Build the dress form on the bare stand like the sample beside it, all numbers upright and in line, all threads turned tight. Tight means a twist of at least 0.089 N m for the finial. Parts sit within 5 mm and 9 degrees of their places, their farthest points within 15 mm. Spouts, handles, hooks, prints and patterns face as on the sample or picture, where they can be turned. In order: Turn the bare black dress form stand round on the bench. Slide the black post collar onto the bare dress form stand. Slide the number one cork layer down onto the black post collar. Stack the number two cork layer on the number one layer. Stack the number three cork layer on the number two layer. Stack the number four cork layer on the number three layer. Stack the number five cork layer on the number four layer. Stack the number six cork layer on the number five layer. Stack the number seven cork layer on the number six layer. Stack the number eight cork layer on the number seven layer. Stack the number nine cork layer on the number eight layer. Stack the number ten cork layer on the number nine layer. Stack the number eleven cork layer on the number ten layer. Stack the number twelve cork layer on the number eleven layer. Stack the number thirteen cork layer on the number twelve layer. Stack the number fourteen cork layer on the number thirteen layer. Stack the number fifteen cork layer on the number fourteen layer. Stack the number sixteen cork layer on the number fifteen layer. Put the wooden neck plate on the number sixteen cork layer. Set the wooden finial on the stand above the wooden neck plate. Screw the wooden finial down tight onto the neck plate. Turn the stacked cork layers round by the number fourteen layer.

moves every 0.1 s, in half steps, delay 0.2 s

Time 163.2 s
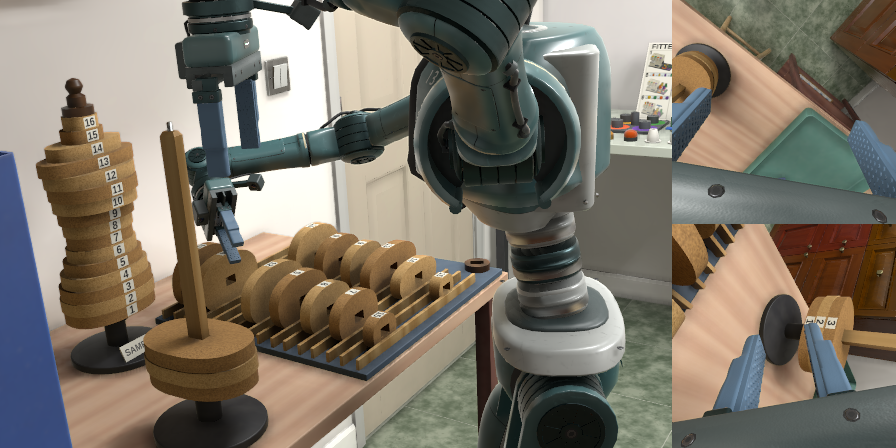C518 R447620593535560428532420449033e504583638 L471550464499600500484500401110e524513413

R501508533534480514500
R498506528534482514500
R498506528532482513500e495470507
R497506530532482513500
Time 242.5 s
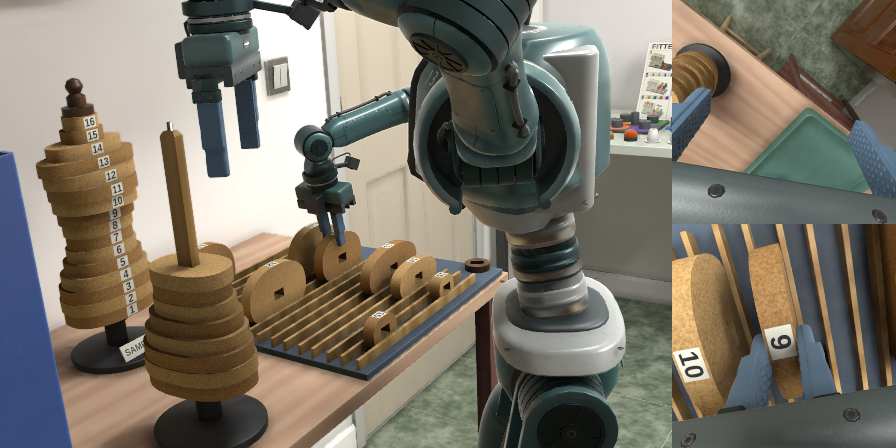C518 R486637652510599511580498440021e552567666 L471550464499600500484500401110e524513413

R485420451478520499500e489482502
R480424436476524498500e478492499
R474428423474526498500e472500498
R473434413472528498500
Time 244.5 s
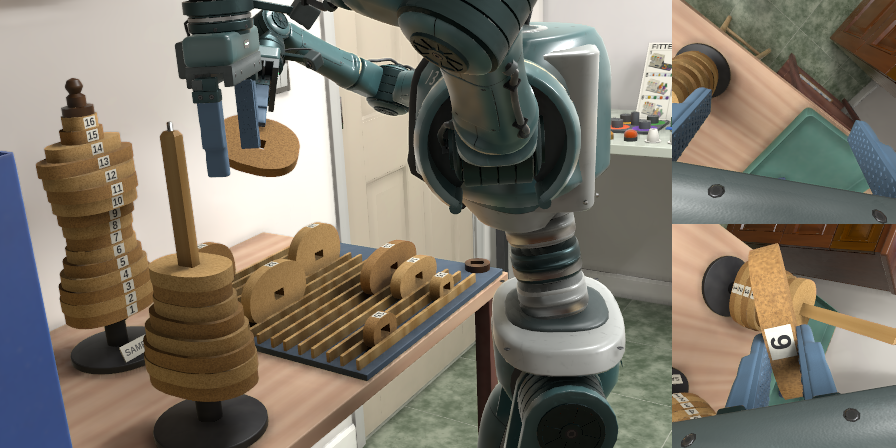C518 R461558571490556418517420443021e518567656 L471550464499600500484500401110e524513413

R466424422466518497500
R465438415464518496500
R461456411464516496500e459508465
R460472407464516498500e460512461
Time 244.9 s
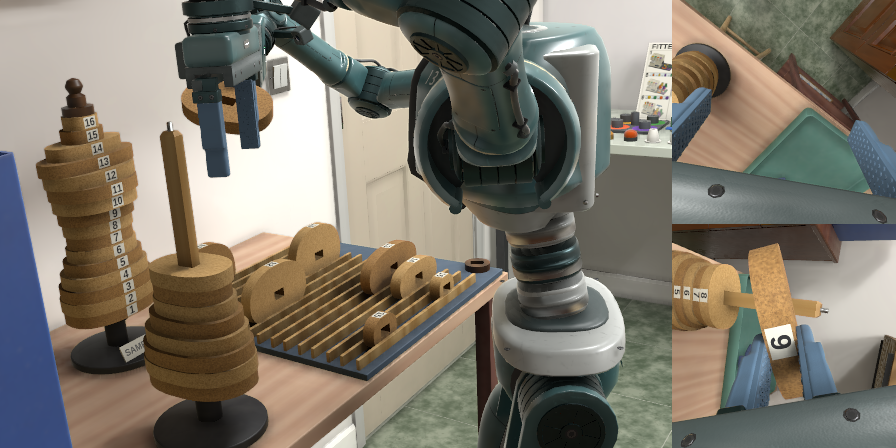C518 R455542554480535409508408463021e509566649 L471550464499600500484500401110e524513413

R460490411466516499500
R462506419466516497500
R470516434470514497500
R479522452476512498500
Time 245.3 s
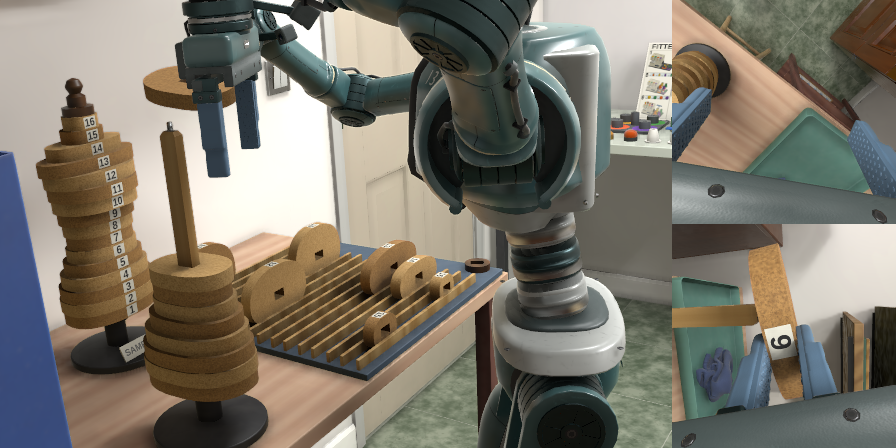C518 R447538536470513405502401486021e501570641 L471550464499600500484500401110e524513413

R486522472484508497500
R494518489490506498500
R498512498494504499500
hold
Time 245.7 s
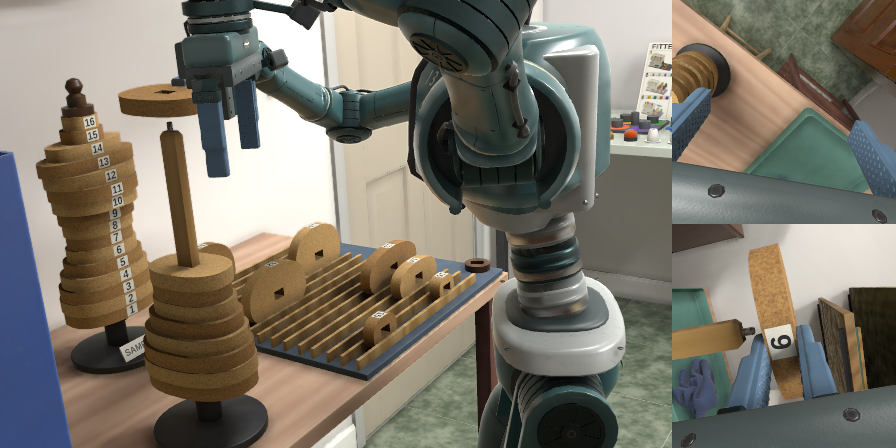C518 R444542529465501406500400499021e500576637 L471550464499600500484500401110e524513413

R500504500
hold
hold
hold
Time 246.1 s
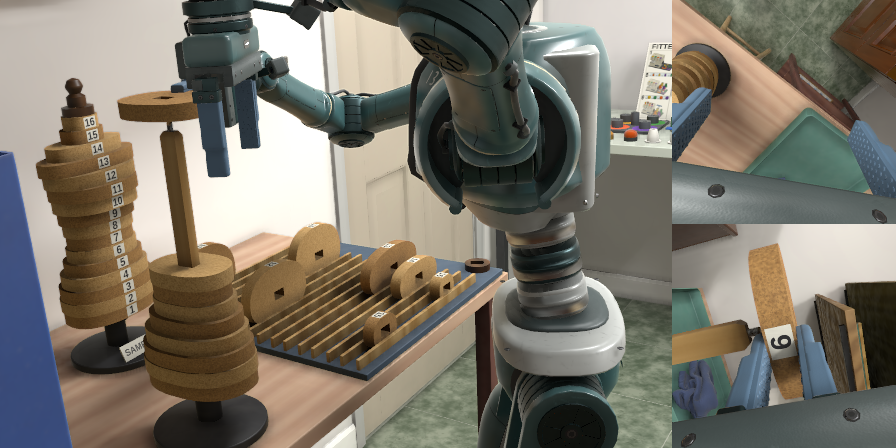C518 R444543529464500407500400500021e500577637 L471550464499600500484500401110e524513413

hold
R502502502500498500500
R501506504500496500500
R501510504
R502510502500498500500
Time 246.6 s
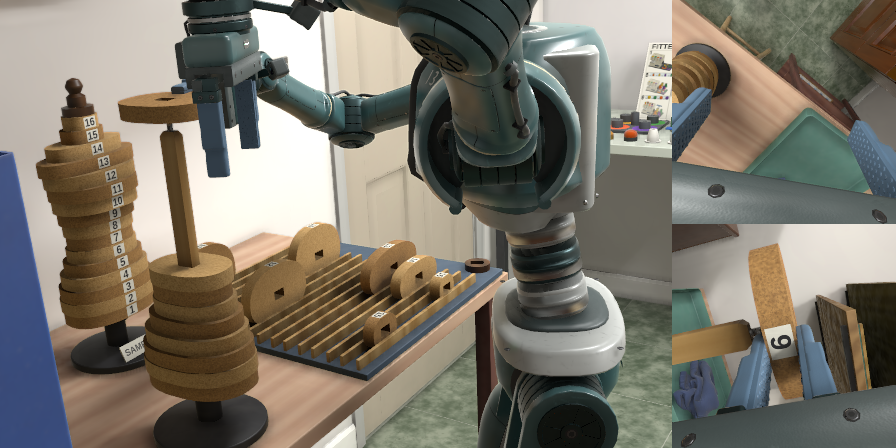C518 R444544529465500406500400500021e501577637 L471550464499600500484500401110e524513413

R502510502
R500510502
R500512500
R500512498
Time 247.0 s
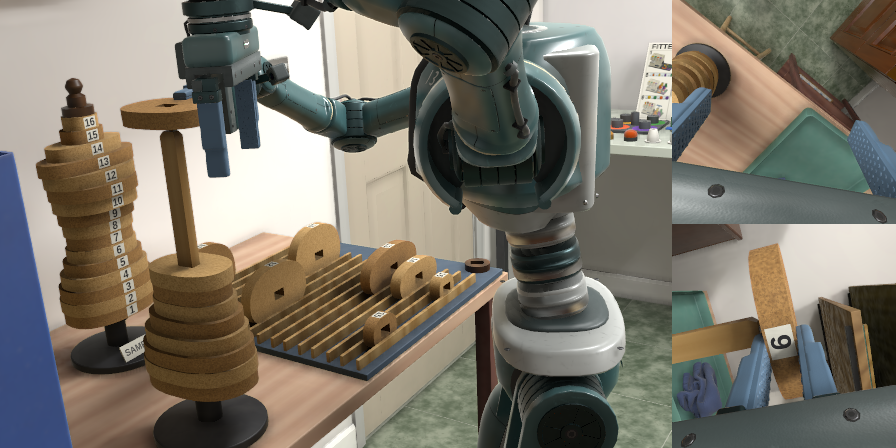C518 R445546530466500406500400500021e502579638 L471550464499600500484500401110e524513413

R500512500
R500510500
R500510500
R500510500
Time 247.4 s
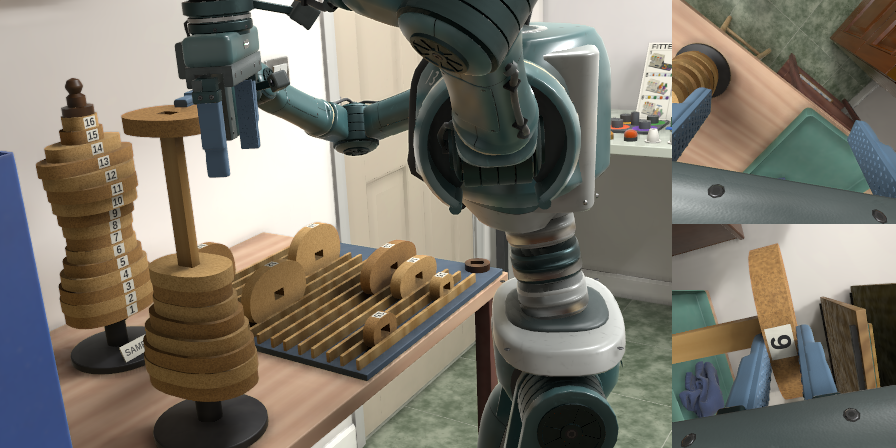C518 R445548530466500406500400500021e502581638 L471550464499600500484500401110e524513413

R500510500
R500510500
hold
hold
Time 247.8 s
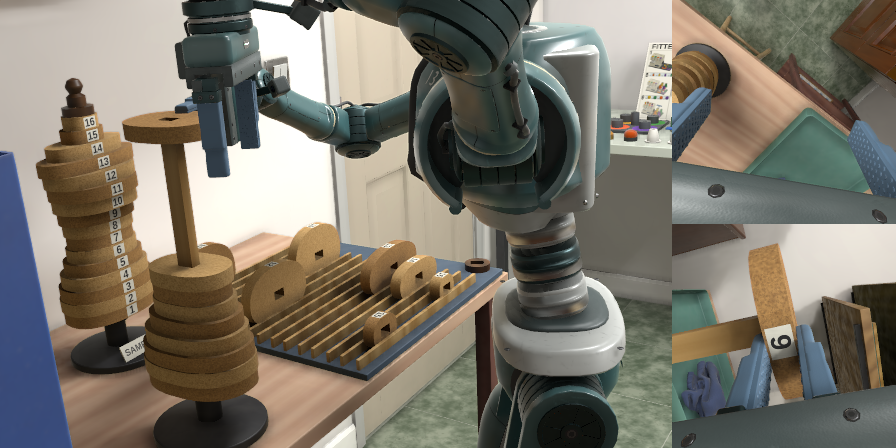C518 R444550530466500406500400500021e503582637 L471550464499600500484500401110e524513413

hold
R500512500
R500530500
R502556500
R502578498
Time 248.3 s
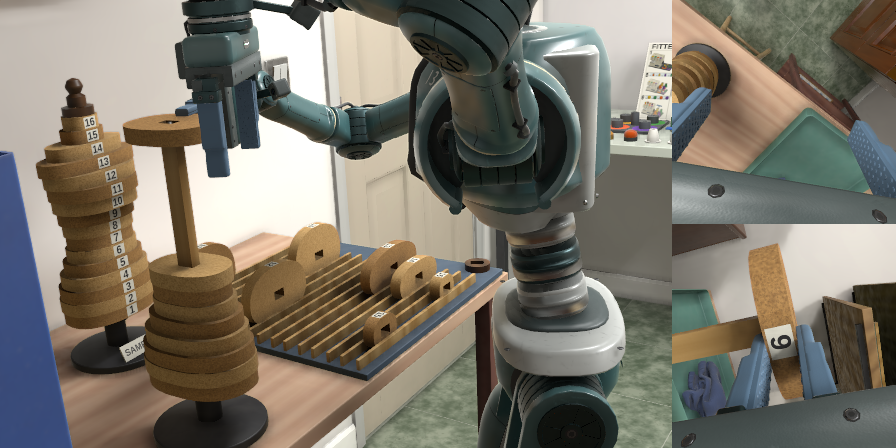C518 R444553529466500406500400500021e504584637 L471550464499600500484500401110e524513413

R502594498e534556491
R502598498500498500500e536560488
R504594499e537560484
R505588497500498500500e536556479
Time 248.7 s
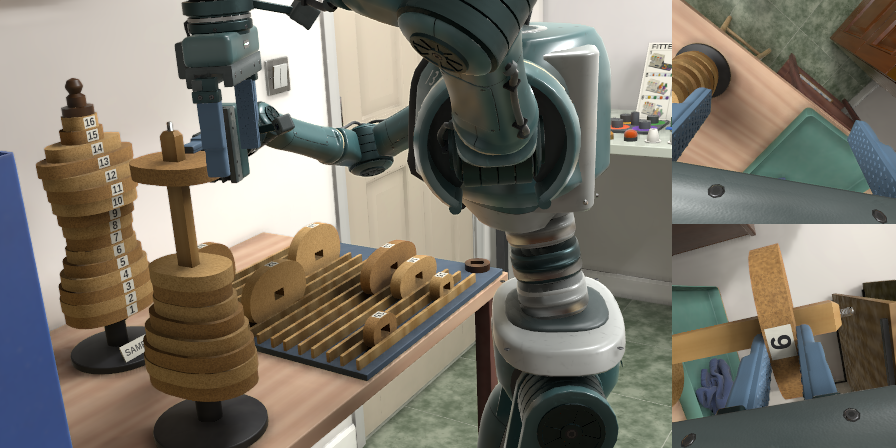C518 R444571530466500406500400500021e510595636 L471550464499600500484500401110e524512413

R505572497e529544480
R505556497e523534483
R505536497e514522488
R505522497e507512493
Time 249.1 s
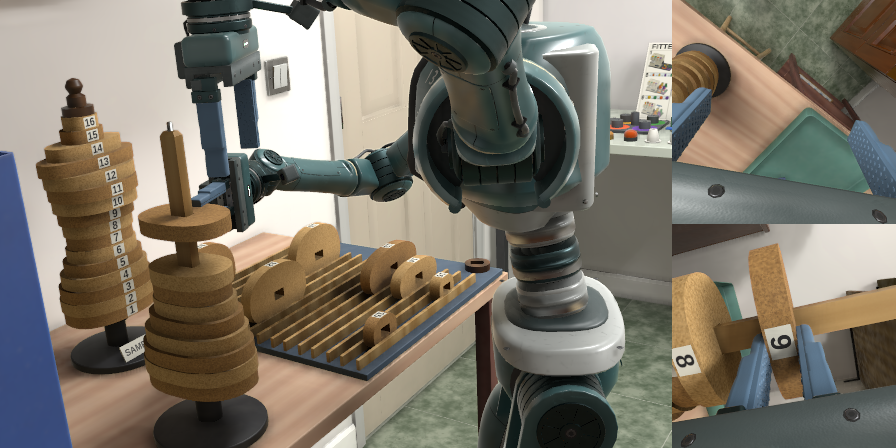C518 R444586530465499406500400501021e517605632 L471550464499600500484500401110e524512413

Re503504496
R505502497
hold
hold
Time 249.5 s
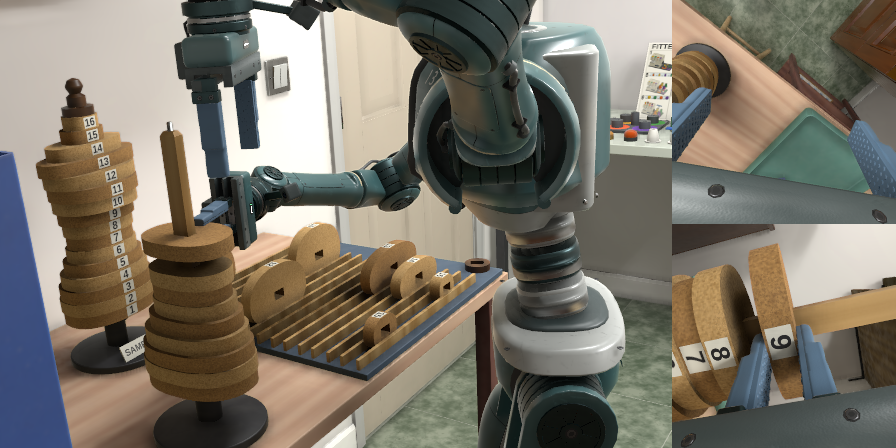C518 R444589530465499406500400501021e518607631 L471550464499600500484500401110e524512413

R500500500500500500500
hold
hold
hold
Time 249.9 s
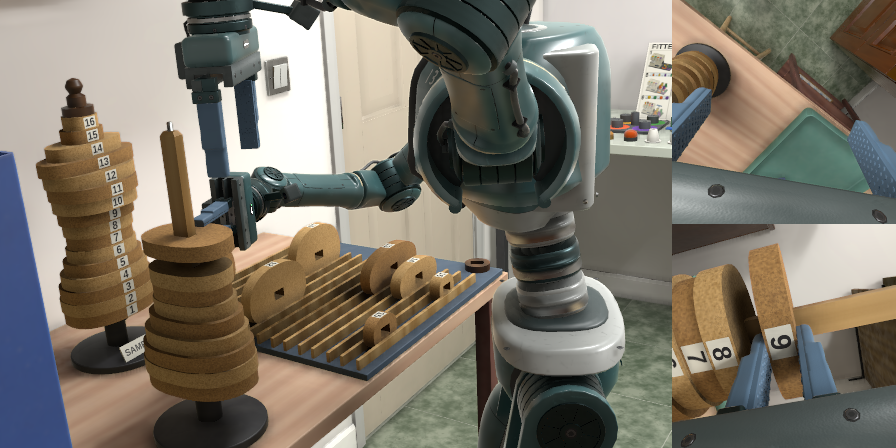C518 R444590530465499406500400501021e518607631 L471550464499600500484500401110e524512413

hold
hold
R500498500500500500512
hold
hold
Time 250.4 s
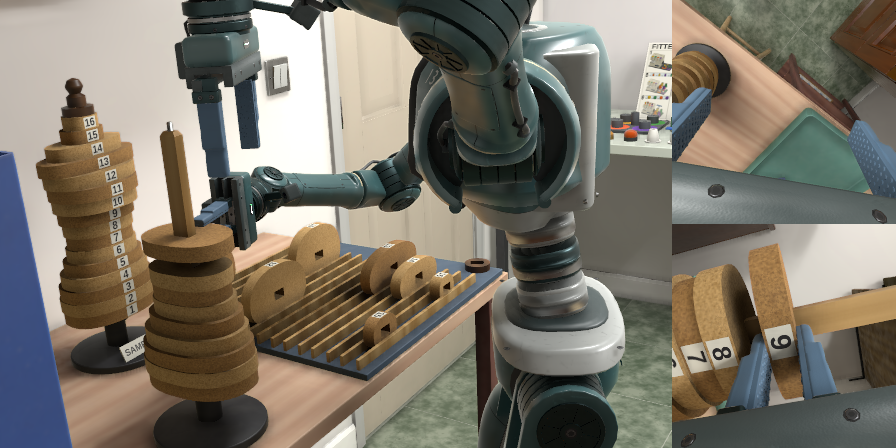C518 R444589530465500406500400500026e518607631 L471550464499600500484500401110e524512413

hold
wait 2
R506500503500498500500
R509498507
R511498518
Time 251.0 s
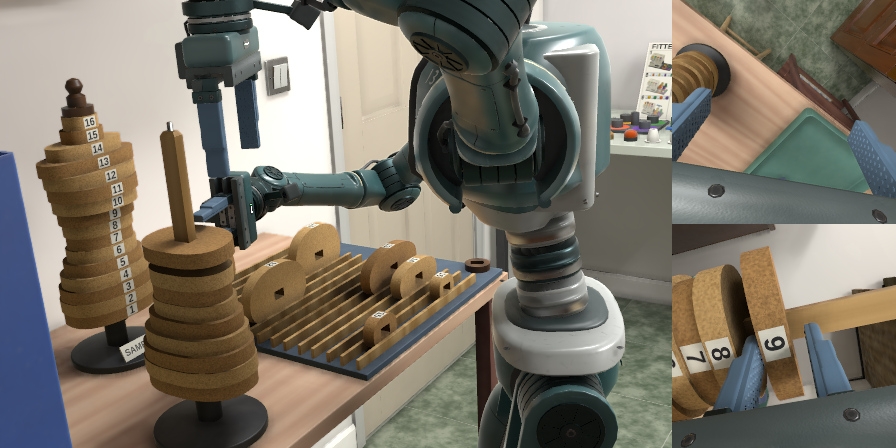C518 R444589530465500406500400500033e518607631 L471550464499600500484500401110e524512413

R513496530
R517492543502498500500
R522486554504496501500
R523490558510492502500
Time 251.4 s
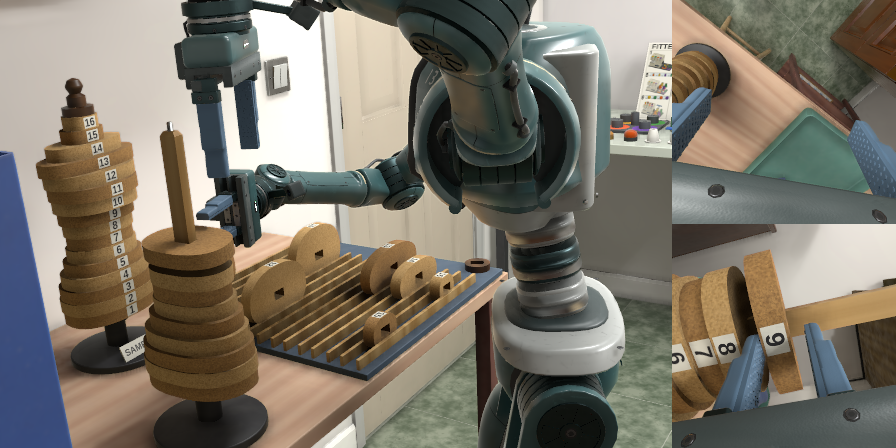C518 R446589534466500406500400500033e522606635 L471550464499600500484500401110e524512413

R521498560514488502500
R519508562521486505500
R518520566525482506500
R517532570529480507500
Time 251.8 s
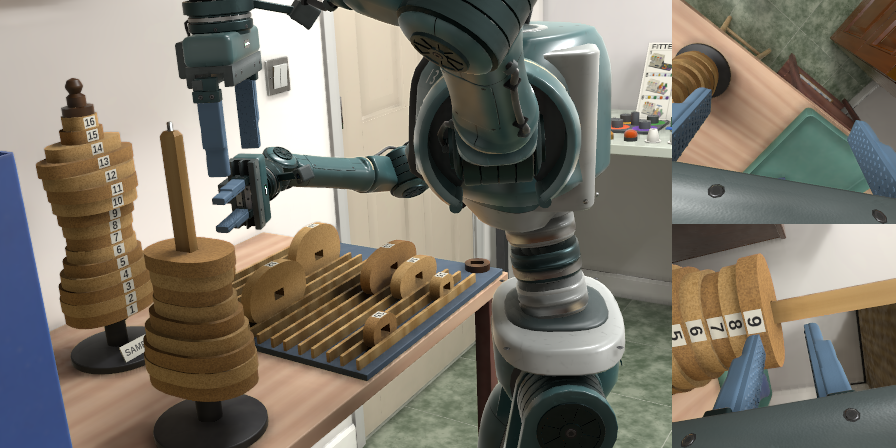C518 R451588548473509404503401490033e527601643 L471550464499600500484500401110e524512413

R517544572532480505500
R517550572534480505500e505464529
R517550574534478505500
R517550574533478507500
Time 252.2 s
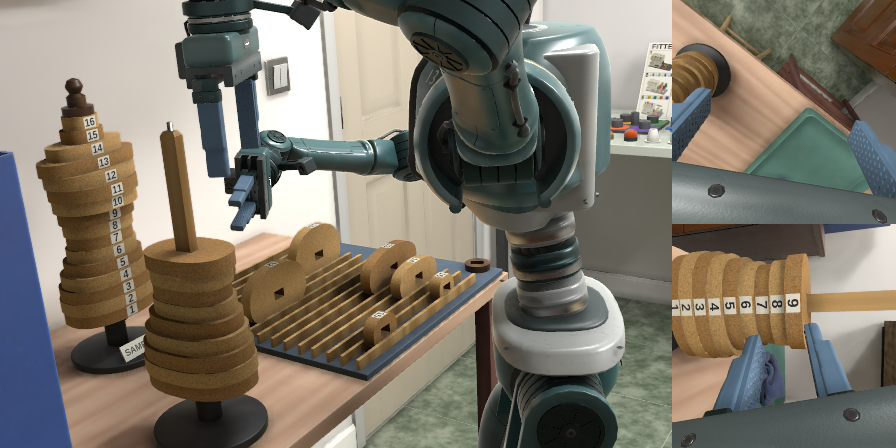C518 R454595561483527405509405471033e529595649 L471550464499600500484500401110e524512413

R515550573533478507500
R517546572533478507500
R517544574534478505500
R519538572534480505500
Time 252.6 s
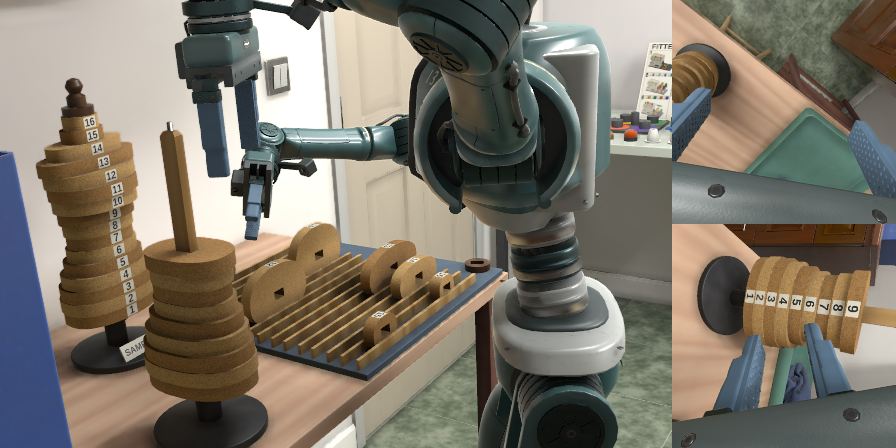C518 R458607578497551414522416450033e529589653 L471550464499600500484500401110e524512413

R522534568534480505500
R522530566534478505500
R522526566534478505500
R522524564532478505500
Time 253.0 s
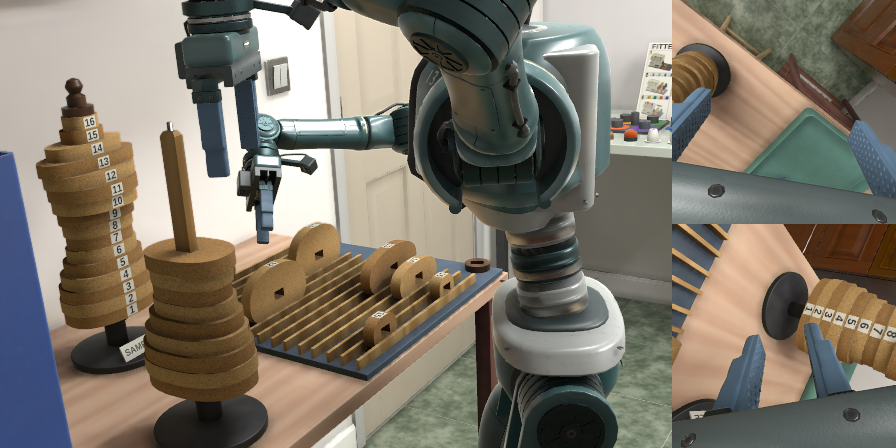C518 R461614593506570429534432436033e530585656 L471550464499600500484500401110e524512413

R524522565532478505500
R522522566534478505500
R522520566534478503500e506476511
R519516570532478503500e504474511
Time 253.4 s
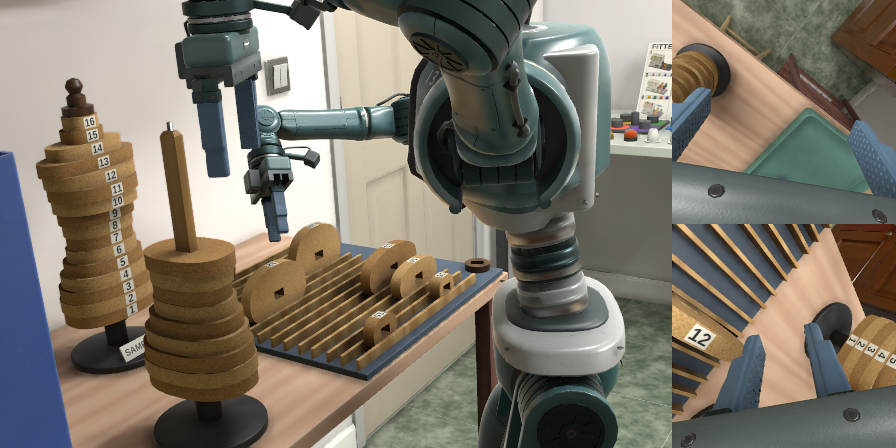C518 R465619605511583445546447429033e531581658 L471550464499600500484500401110e524512413

R517514572532478501500
R514508577533478499500
R510502579533478497500
R509496582533478495500
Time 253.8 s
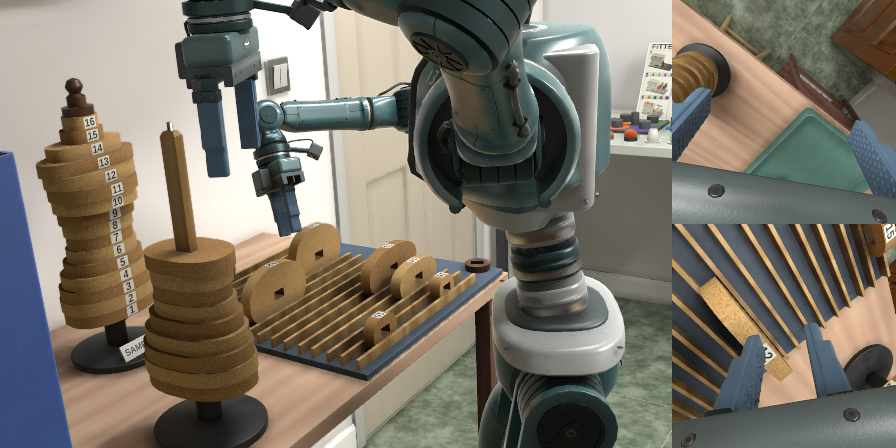C518 R469622621517594472560468427033e532576660 L471550464499600500484500401110e524512413

R507492584533478495500
R505492586531480495500
R505494584531480495500
R506504576531480495500
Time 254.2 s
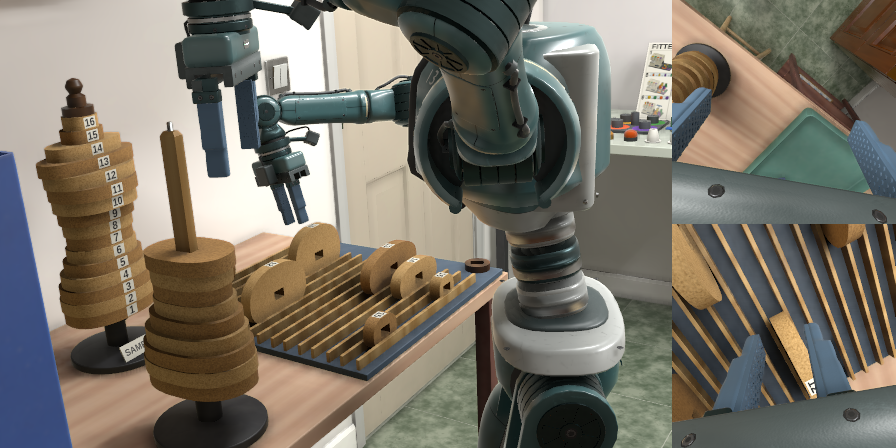C518 R470621637521598494569481430033e531573660 L471550464499600500484500401110e524512413

R506514564531480497500
R504522549527482498500
R505526535520484499500
R505524521514490500500
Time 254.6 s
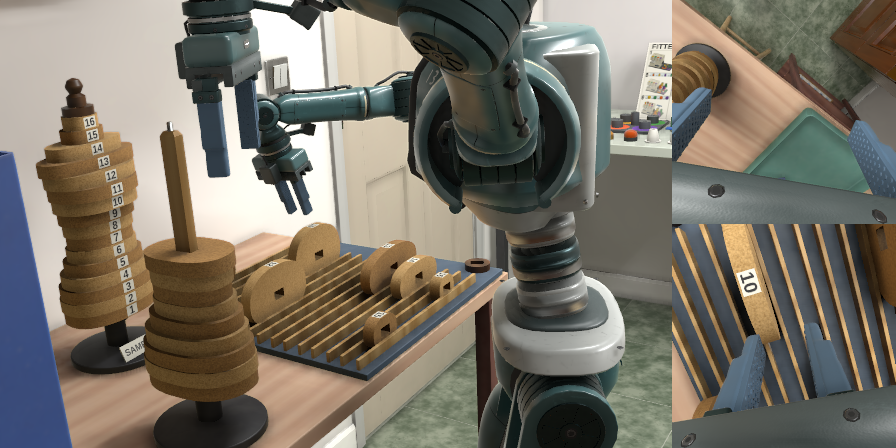C518 R471623653522595521579495439033e532572661 L471550464499600500484500401110e524512413

R504518511508494501500
R501510504
hold
hold
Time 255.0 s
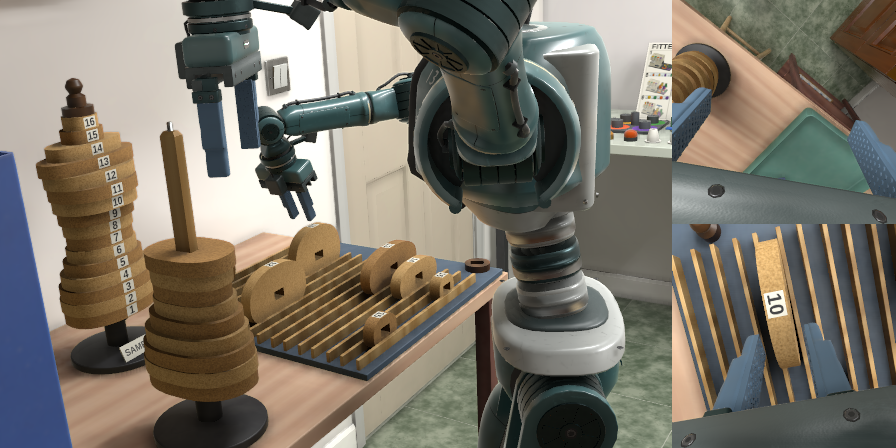C518 R472627656521594529582499443033e533573661 L471550464499600500484500401110e524512413

hold
R502506500
R501514504500502502500
R503524509500504502500
R504534511500506502500
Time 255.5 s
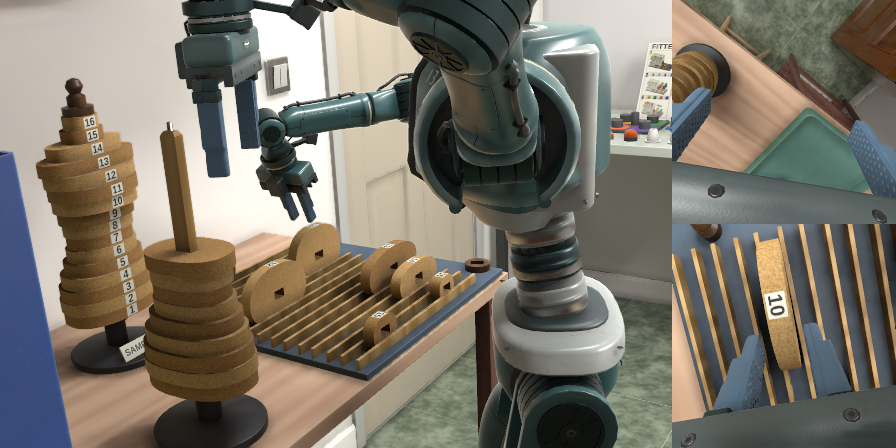C518 R472628656521594529582500443033e533573661 L471550464499600500484500401110e524512413

R506540511
R507538509
R505530507
R503520505
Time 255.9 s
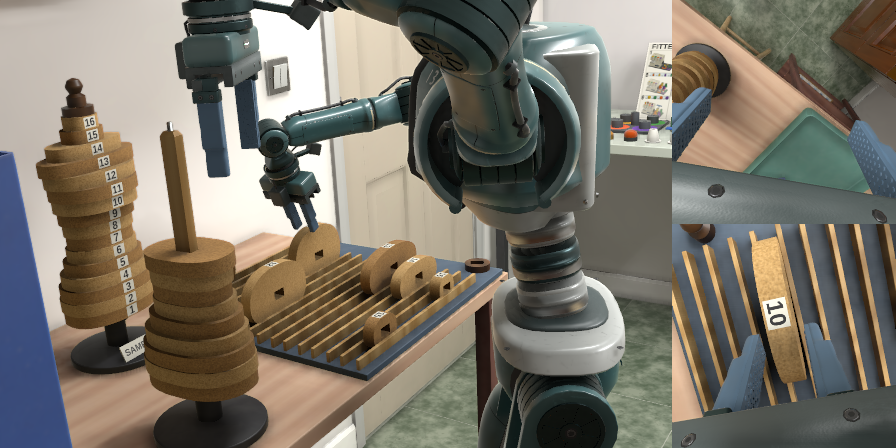C518 R473636658520594528580500440033e534575661 L471550464499600500484500401110e524512413

hold
hold
R500500500
hold
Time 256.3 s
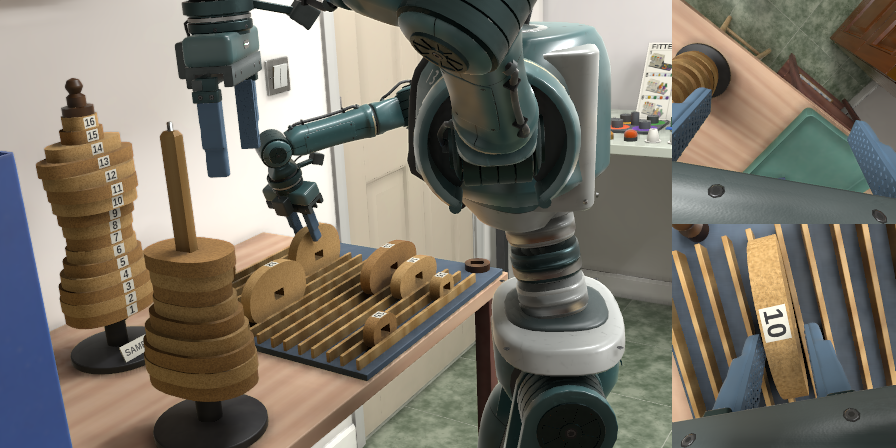C518 R473639659520594528580500440033e535576661 L471550464499600500484500401110e524512413

R502500500500500500467
hold
R500500500
hold
R500498500
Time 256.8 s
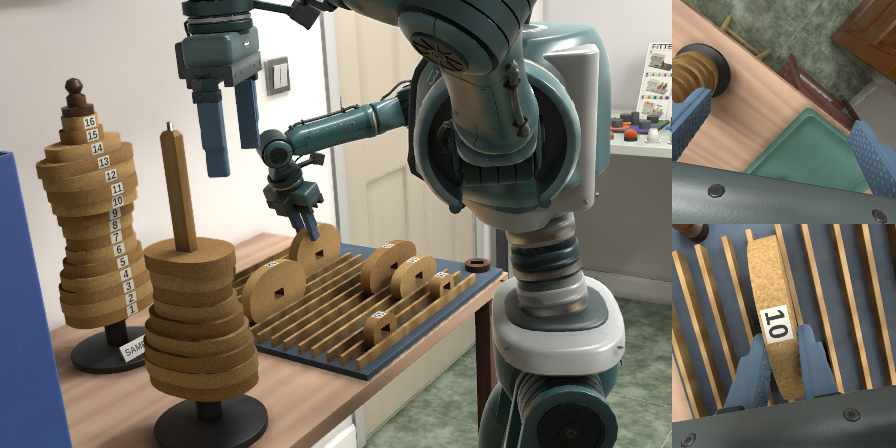C518 R473639659520594528580501440021e535576661 L471550464499600500484500401110e524512413

R500490498498502500500
R500480498496504499500
R501462494492506499500
R500448490486510498500
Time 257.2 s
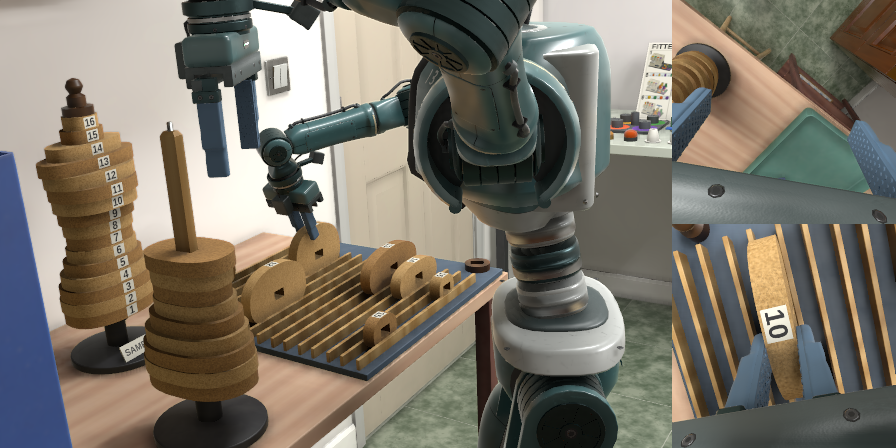C518 R473636659520594526580500439021e535575661 L471550464499600500484500401110e524512413

R496432477482514499500
R487424466479516505500e493478503
R480426450476518508500e491478503
R475430439476522510500
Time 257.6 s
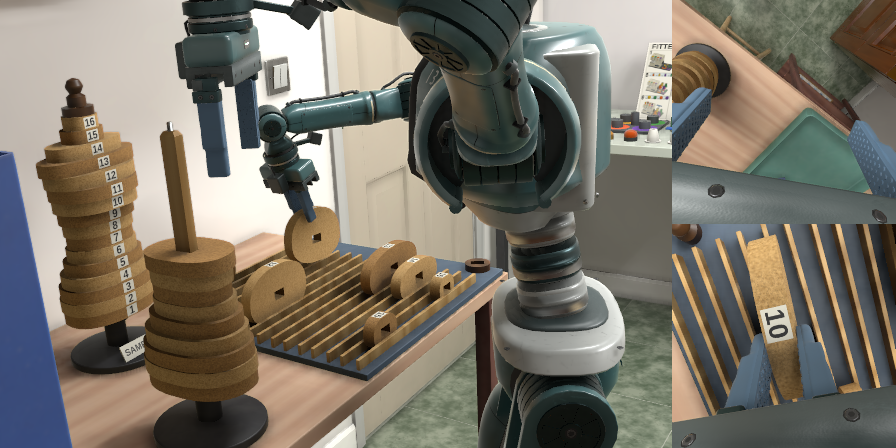C518 R472624654521597514575493434021e535571662 L471550464499600500484500401110e524512413

R469438428473522514500
R466442422473522516500
R464444417473524518500
R464442417473524518500
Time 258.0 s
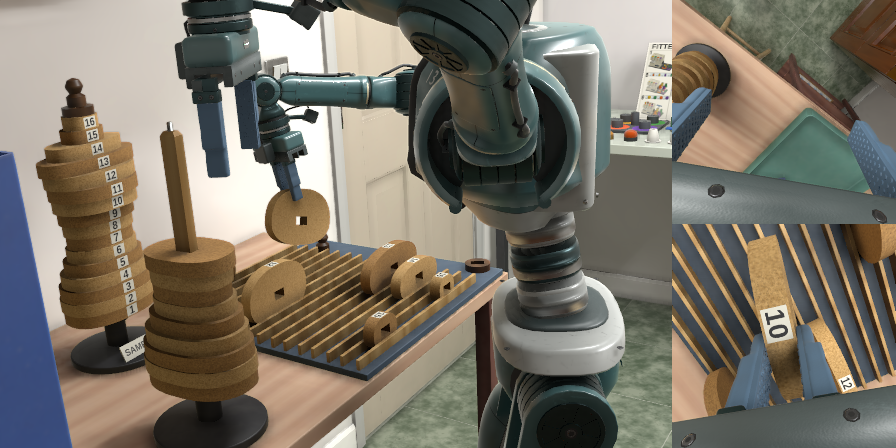C518 R466609638511599490563485424021e532569662 L471550464499600500484500401110e524512413

R464442419473524516500
R466442420473522514500
R470438418472520512500
R475434417470520507500
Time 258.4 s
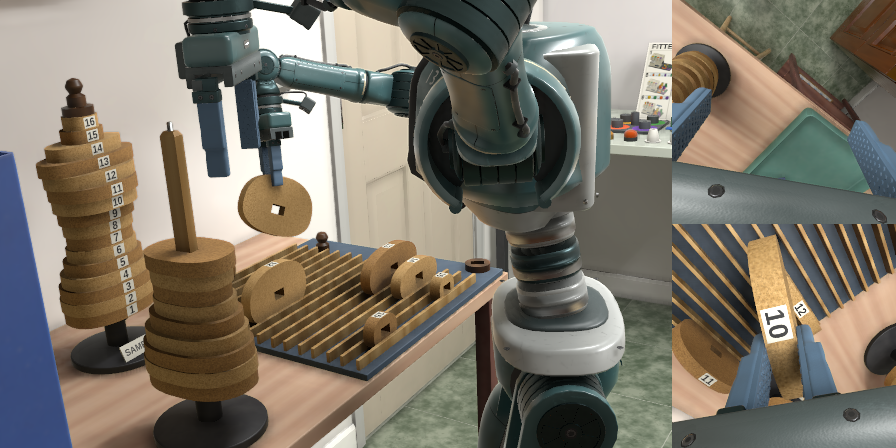C518 R459597621497595470552476418021e529570660 L471550464499600500484500401110e524512413

R481430416469518501500
R487426415468514499500e470494487
R491422414464512494500e470490487
R493418414463512492500e464494482
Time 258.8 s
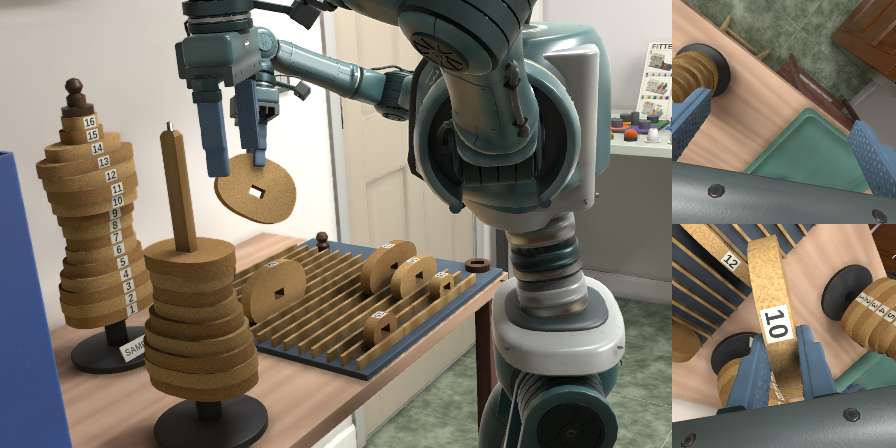C518 R456584606492588453543460419021e523569658 L471550464499600500484500401110e524512413

R495418414463510490500e463496480
R496418412463510490500e463498478
R495416414465510492500
R495416414465512492500
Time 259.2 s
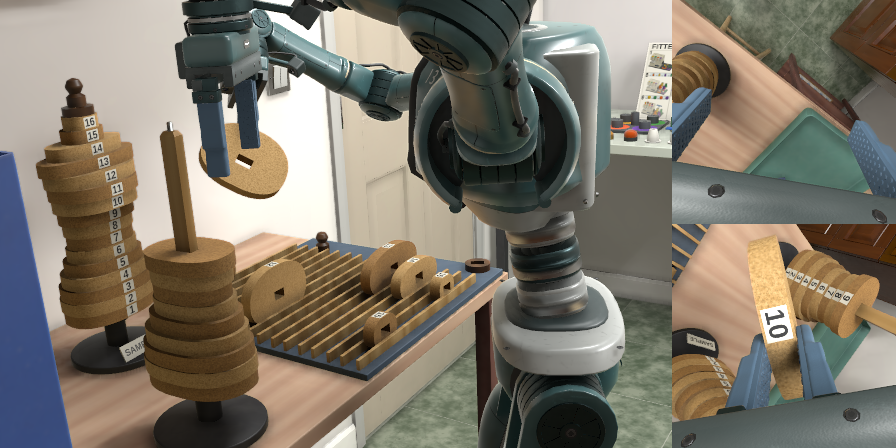C518 R456564585494571430533435431021e515568654 L471550464499600500484500401110e524512413

R495416414463512492500
R495416416463512492500
R493422416463512490500
R489432415465510490500
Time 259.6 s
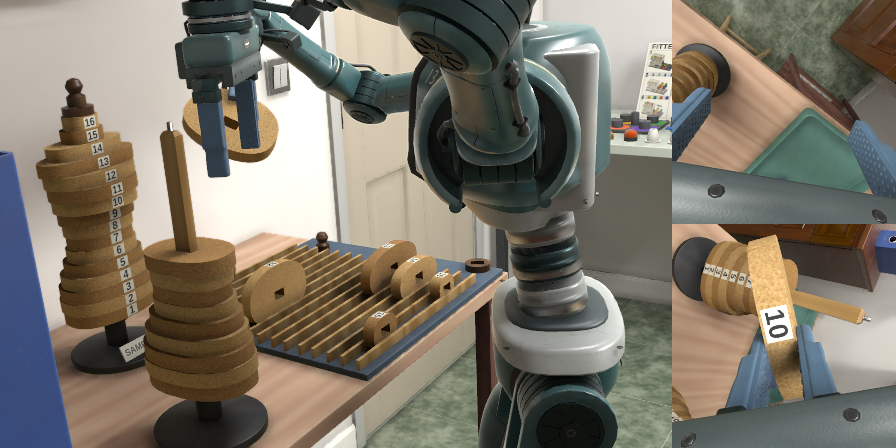C518 R455547568492551415523418448021e508568648 L471550464499600500484500401110e524512413

R483448414465510490500
R477462415465510490500
R471480416463510488500
R466496420464510486500e478536460
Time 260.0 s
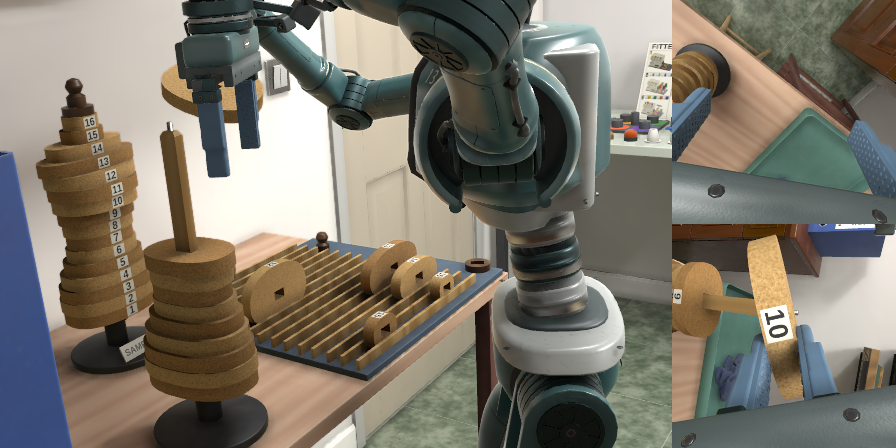C518 R452537550489529405513406469021e501570641 L471550464499600500484500401110e524512413

R465510428467510489500e486542463
R469518438469510491500e491544466
R477524454475510492500e500548474
R485524469481508493500e505542481
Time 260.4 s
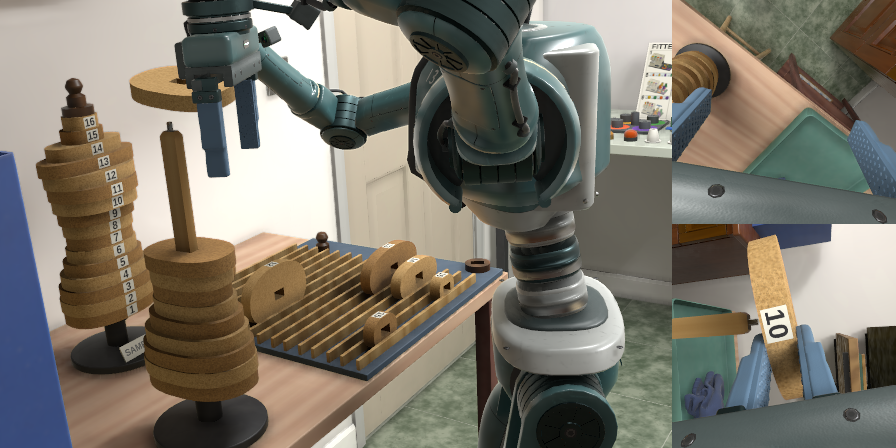C518 R446538537485510402504401489021e498579633 L471550464499600500484500401110e524512413

R492520485486506496500e508532489
R497516493492504499500
hold
R500504500
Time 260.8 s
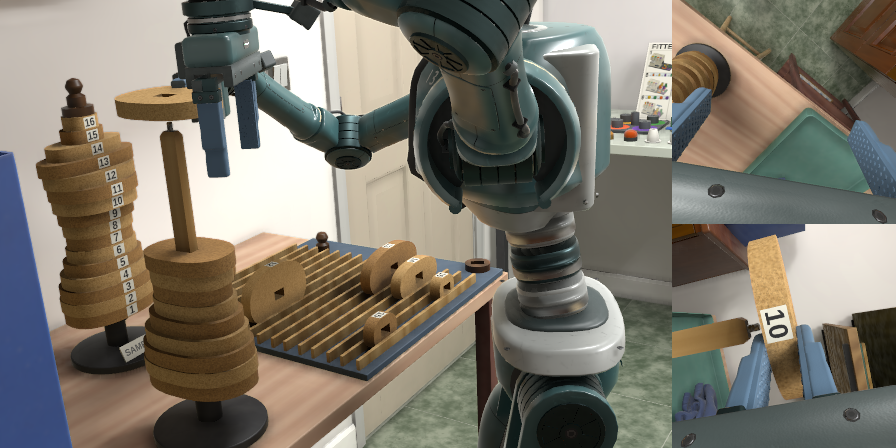C518 R444542532481500402500400500021e499586630 L471550464499600500484500401110e524513413

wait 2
R500502502
R499504504
R501508506498498500500
R501510504
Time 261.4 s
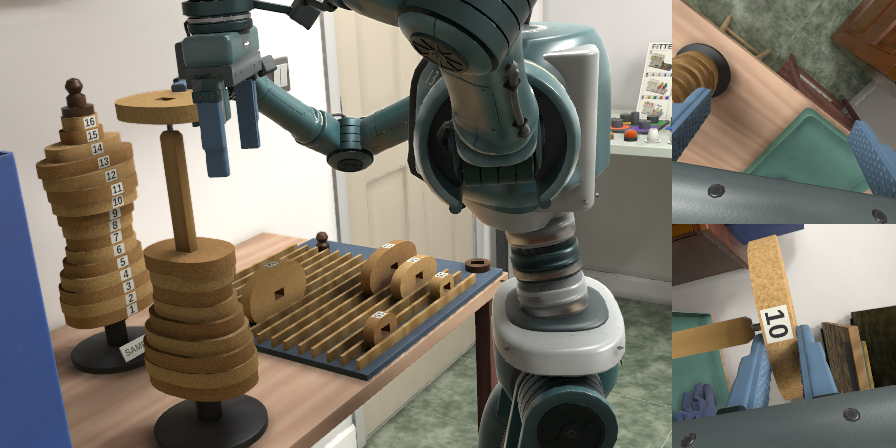C518 R444543533480500402500400500021e499586630 L471550464499600500484500401110e524512413

R500512502
R500510500
R500510500
R500510500
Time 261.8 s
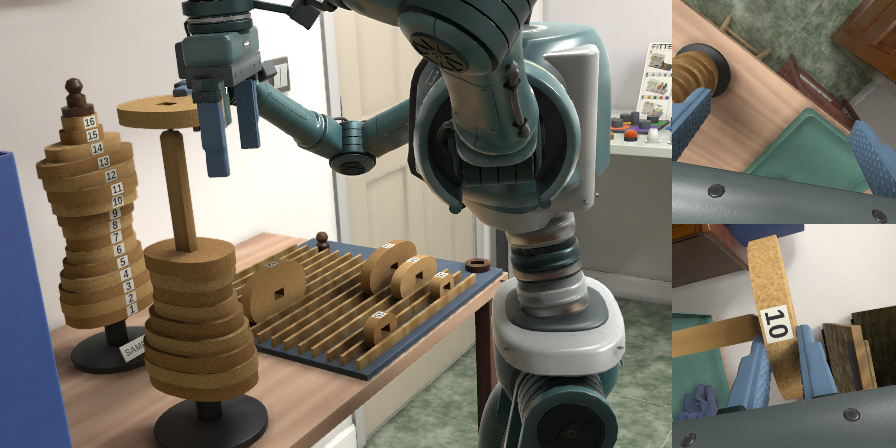C518 R444545533481500402500400500021e500588630 L471550464499600500484500401110e524512413

R500510500
R500510500
R500512500
R500512500
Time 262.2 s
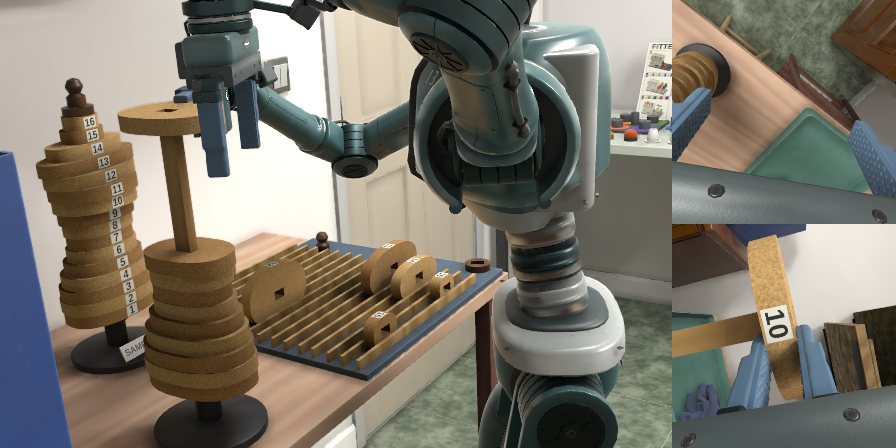C518 R444547533481500402500400501021e501589630 L471550464499600500484500401110e524512413

R500510500
R502510500
R502508500
R500504500
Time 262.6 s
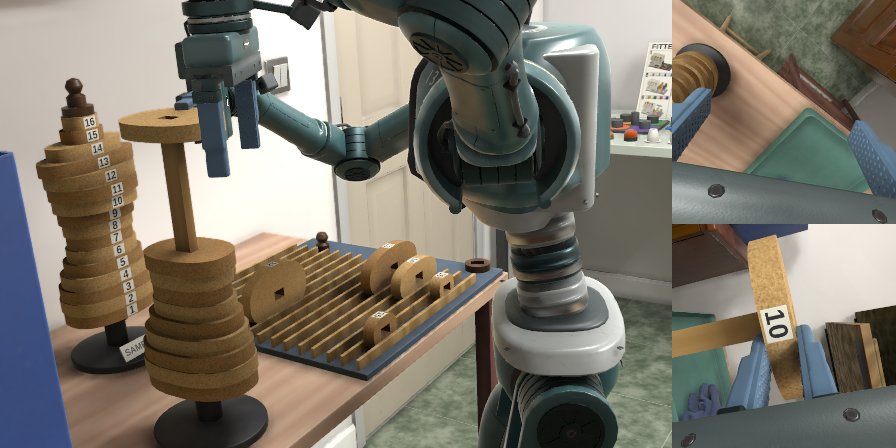C518 R444549533481500402500400501021e502591630 L471550464499600500484500401110e524512413

hold
hold
hold
R500510500
R502524500
